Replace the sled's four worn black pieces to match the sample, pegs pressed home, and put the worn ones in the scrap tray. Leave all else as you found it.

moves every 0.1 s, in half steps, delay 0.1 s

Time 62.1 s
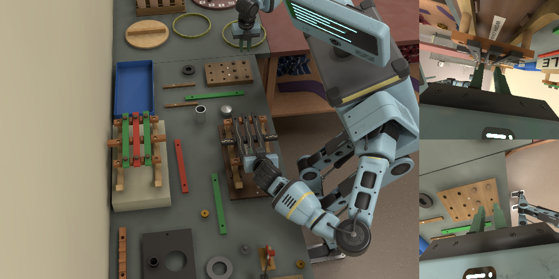C551 R537835647500600500599500511019e593782696 L541836517491549587401501489037e602811416

R501502367499500498500e386524459 L500504500
R501500367
R504502368 L500502500
R502502369
R502502369e390520405
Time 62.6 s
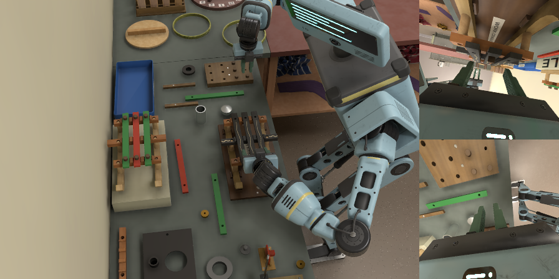C551 R538835611501600500599499511019e561790679 L541836517491549586401501489066e602811416

R502502369e397510395
R502500369
R502500369
R502500369
R504502368
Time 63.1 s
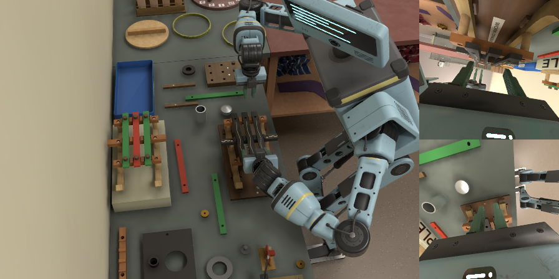C551 R538835578501600500599498511019e540792653 L541836517491549586401501489066e602811416

R504500368
R502500369
R502500369e487492374
R502500369e498488375
R501500374e508490380
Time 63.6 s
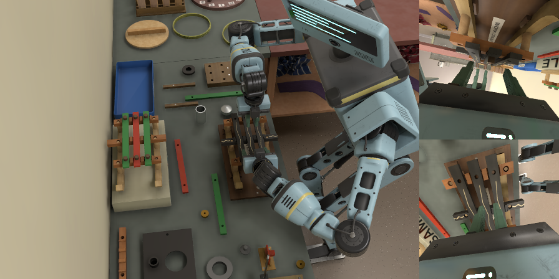C551 R539835542502600501599498511019e531792617 L541836517491549586401501489066e602811416

R501502384e515492390
R499500412
R499500444
R498500473
L500500500
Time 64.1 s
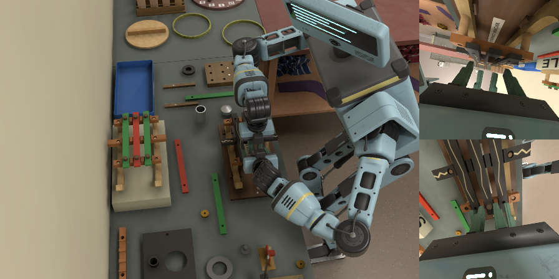C551 R539835514502600500599498511019e534790590 L541836517491549587401501489066e602811416

hold
hold
hold
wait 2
R501500502
R503500501
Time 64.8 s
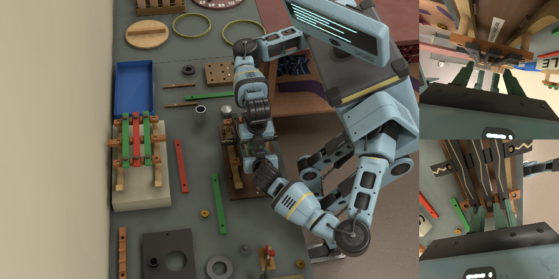C551 R539835514501600500599499511019e534790590 L541836517491549587401501489066e602811416

hold
hold
hold
R501510502 L500510500
R501520502 L500522500498500501500
R501526502 L500526500
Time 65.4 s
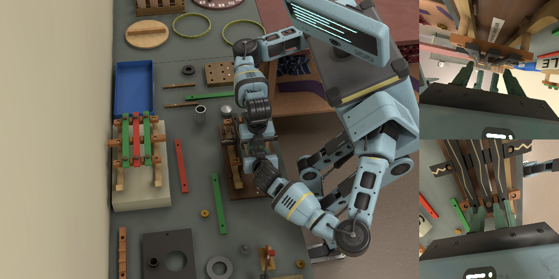C551 R539837514502600500599498511019e534791590 L541838517491549586401500489066e602812417

R500526500 L499522498
R500524500 L499520498
R500520500 L500524500
L500526500
R497504499500500500481
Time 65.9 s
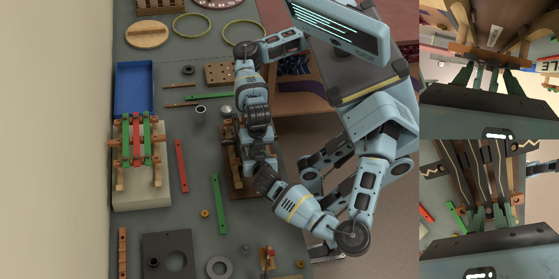C551 R540843515501600500599499511019e535794591 L541841517490548587401500489066e603813417

hold
hold
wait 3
R502494499
R502484499
R502470499
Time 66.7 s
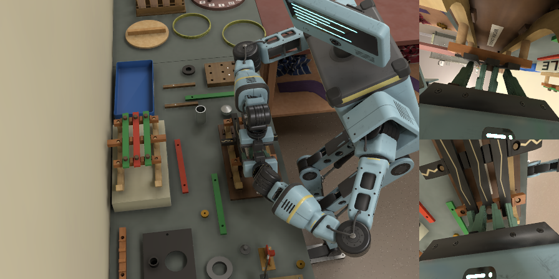C551 R539843515501600500599499511013e535794591 L541841517490547588401501489066e603813417

R503456501
R501444516
R499442536
R495464575e480472574
R496488611e477468612 Le496498499
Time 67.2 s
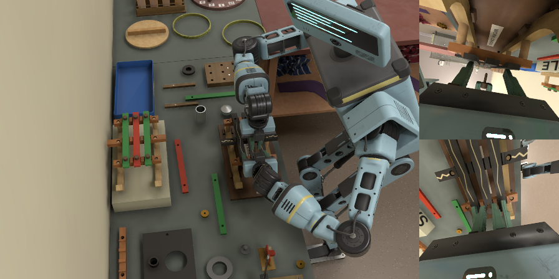C551 R540830520501600499599499511013e532787599 L541841517490547588401500489066e603814417

R495500630e487484628
R495502630e499498626
R497502629
R497502629
R495502630
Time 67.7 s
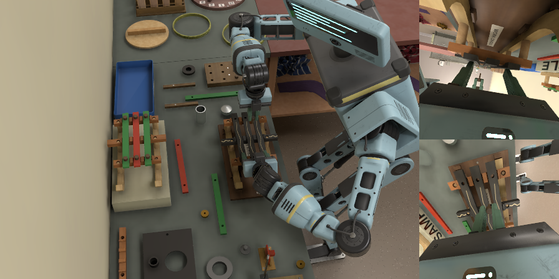C551 R539829555501600499599499511013e532786634 L541841517490547588401501489066e603813417

R495502630
R497502629
R497502629e572492626
R497502629e585488622
R497500627e597490612
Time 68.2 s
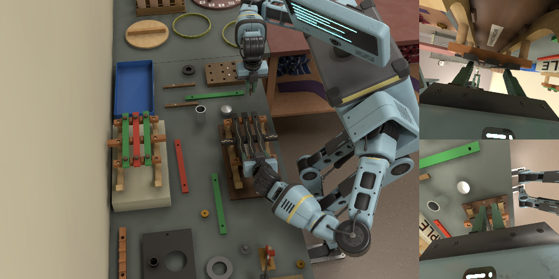C551 R539830591501600499599499511013e550786669 L541841517490547588401501489066e603813417

R497500627
R495500628
R495502630
R497504627
R497516623
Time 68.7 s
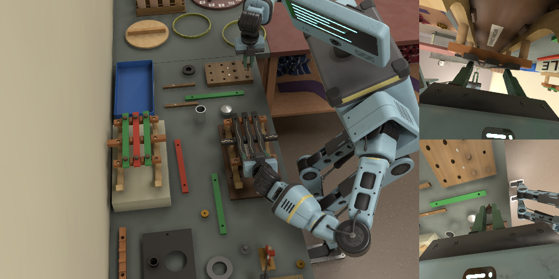C551 R539830626501600499599499511013e582783692 L541841517490547588401501489066e603813417

R497536614
R497570581
R498594545
R497580518
R497552503
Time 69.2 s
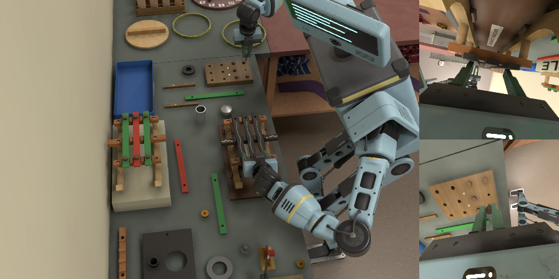C551 R539846649501600500599499511013e597782697 L541841517490547588401501489066e603813417

R497526499
hold
R499502498
hold
hold
hold
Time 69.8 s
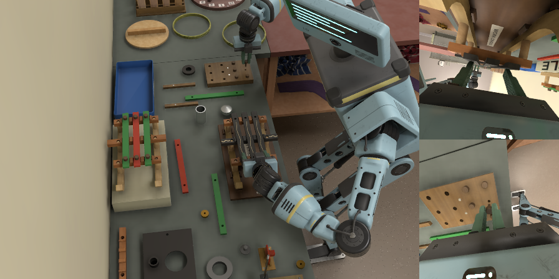C551 R539851649500600500599500511013e597782697 L541841517490547588401501489066e603813417

hold
hold
R495500497
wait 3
R498512501
R498520501
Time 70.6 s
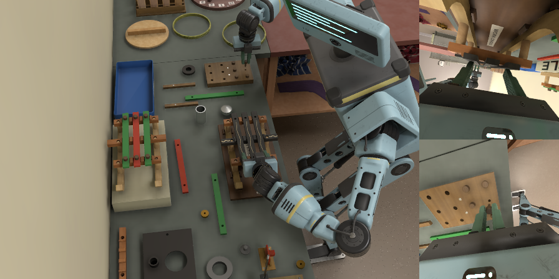C551 R539851649500600500599500511013e596783697 L541841517490547588401501489066e603813417

R498522501
R496520501
R498520501
R498522501
R498524501
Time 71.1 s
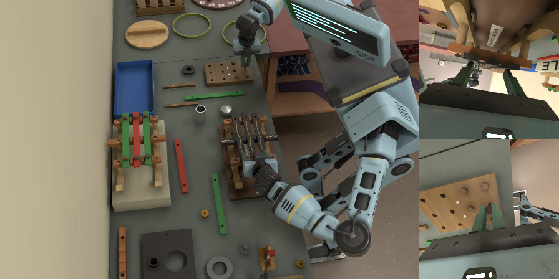C551 R539856649501600500599499511013e595784696 L541841517490547588401500489066e603813417

R497524499
R497516499
hold
hold
R497500499500500500510
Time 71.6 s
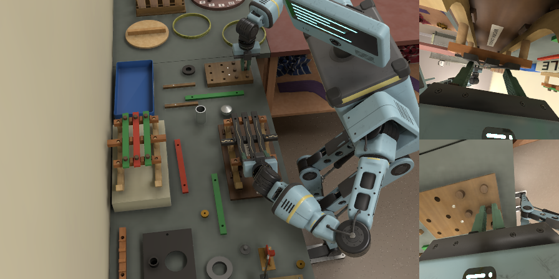C551 R539860649501600500599499511013e594785696 L541841517490547588401500489066e603813417

R497500499500500500506
hold
hold
hold
hold
R498484501 L500508500
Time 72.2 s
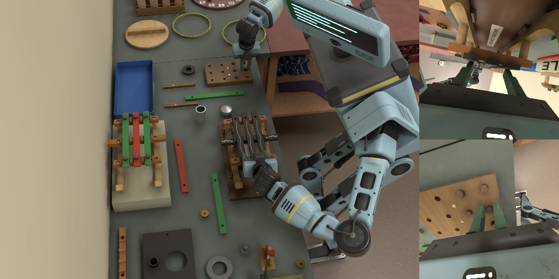C551 R539860649500600500599500511019e594785696 L541841517490547588401501489066e603813417

R497464499 L499488498
R496436489 L501462491489500499500
R497420470500500500509 L503444476480500498500
R491438433 L509458436458502494500
R484468398e411522472 L511476398437502493500
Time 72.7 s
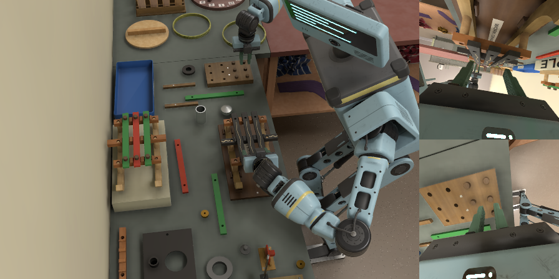C551 R538845644500600500599500511028e591784695 L541833513492558581401501489066e601804414

R483484382e392522459 L514484380425500490500
R484486379 L515484376423500489500
R487486380 L517482375424500491500
R485486381 L516480381426502492500
R483488382 L512484408443502491500e480472504
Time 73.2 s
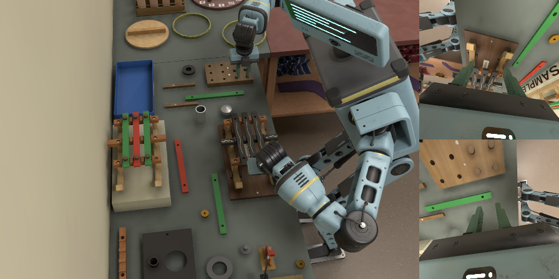C551 R533840612501600500599499511028e561790679 L545827480497597525401500489066e598791412

R482486380 L508490439462500493500
R484486379e415502399 L505496469480500496500
R485486381 L503500491
R485486381
R485486381
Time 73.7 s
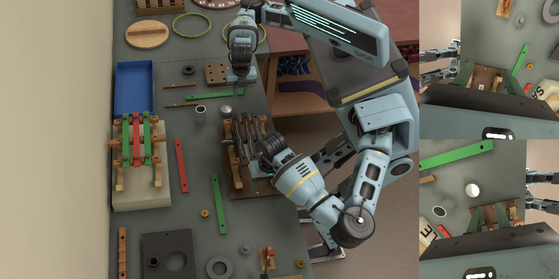C551 R529836578501600500599499511028e538792650 L546825468501600500401501489066e596789413

R485486387
R486488397
R492500429e485494433 L500500500
R497512463e494496468
R498510486498502501500e499502490
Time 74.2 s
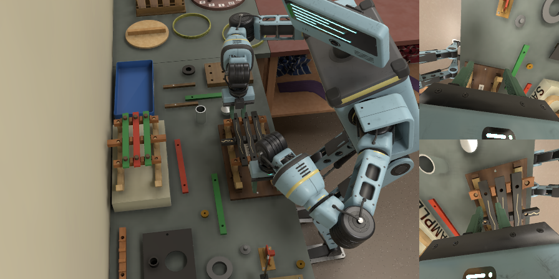C551 R525834553501600500599499511028e531790628 L546825468501600500401501489066e596789413

hold
hold
hold
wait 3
R501502502
hold
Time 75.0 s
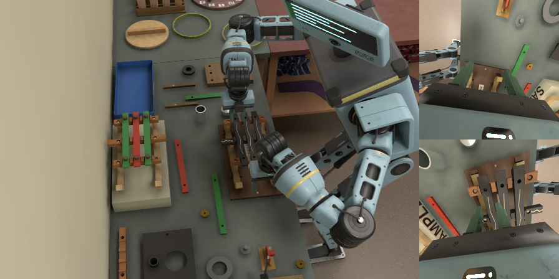C551 R525835552501600499599499510028e531791628 L546825468501600500401501489066e596789413

R503500501
hold
hold
R501500483
R504506465500498500500
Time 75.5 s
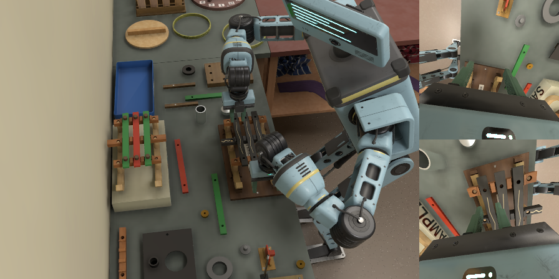C551 R525835552501600499599499510028e531791626 L546825468501600500401501489066e596789413

R504526467
R503546478
R501544491
R501530497
R500514500
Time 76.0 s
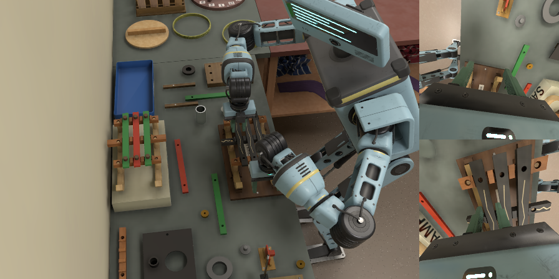C551 R526844546501600500599499511028e532796622 L546825468501600500401501489066e596789413

R500504500500500500472
hold
R500500500
hold
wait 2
R500490500
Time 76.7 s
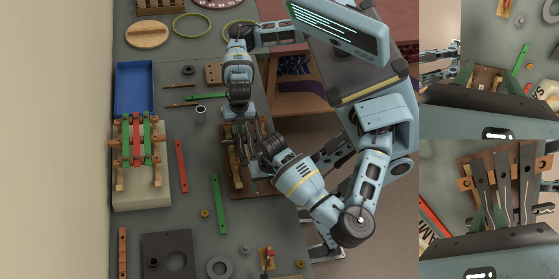C551 R526845546501600500599499511021e532796622 L546825468501600500401501489066e596789413

R500480500
R500470500
R500462500
R499464498
R502474499
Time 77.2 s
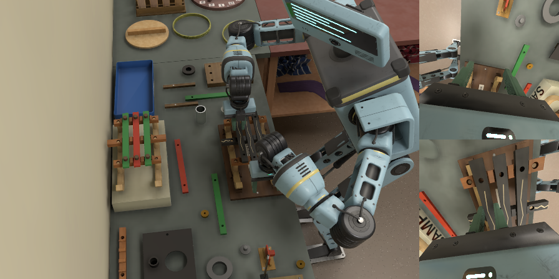C551 R526837546501600500599499511021e531792621 L546825468501600500401501489066e596789413

R500486500
hold
hold
hold
B503499500
B514496500
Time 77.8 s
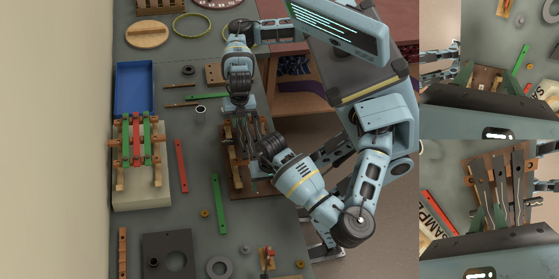C551 R526835546501600500599499511021e530791621 L546825468501600500401501489066e596789413

B529492500
B543488499
B550486499
B552485500
B547487500
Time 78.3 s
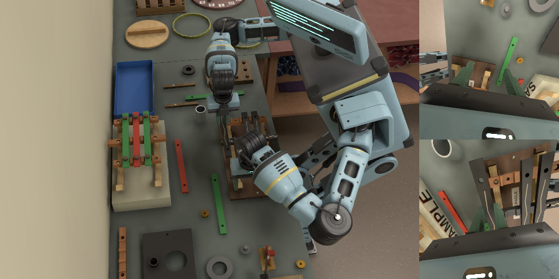C551 R505835549501600500599499511021e507791625 L525826472501600500401501490066e573789417

B537490500
B523493500
hold
hold
hold
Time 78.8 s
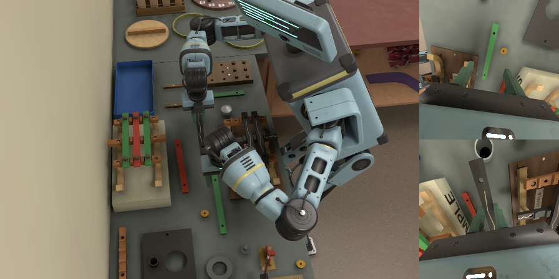C551 R490835552502600500599498511021e496791627 L510826474502600500401502490066e561789419

hold
hold
hold
hold
R502496499
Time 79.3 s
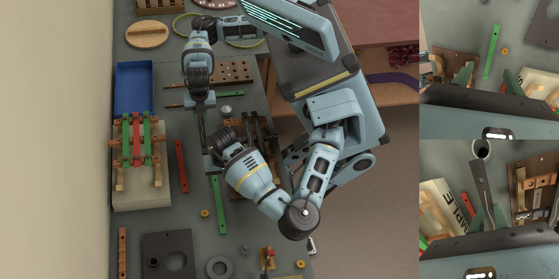C551 R491835551501600500599499511021e496791627 L511825474501600500401501490066e561789419

R500482500
R493464504
R475450527e499456521
R452444553e502442546
R430462575501502502500e508462563
